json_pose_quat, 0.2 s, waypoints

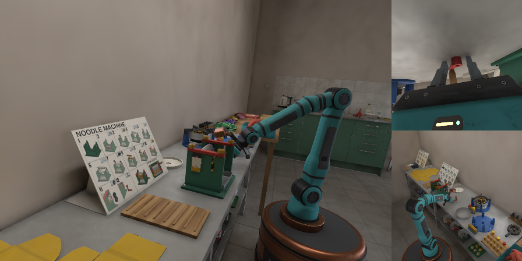R 581 226 17, 63 21 -74, -32 95 0, 44. Base. Camera 374 1462 455, 28 -94 -21, -95 -31 8
{"arm": {"position": [0.581, 0.226, 0.017], "rotation": [0.354, -0.149, 0.921, 0.058], "gripper": 0.044}, "base": [0.000, 0.000, 0.000]}

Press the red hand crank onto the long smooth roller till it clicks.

{"arm": {"position": [0.581, 0.227, 0.017], "rotation": [0.353, -0.150, 0.922, 0.058], "gripper": 0.004}}
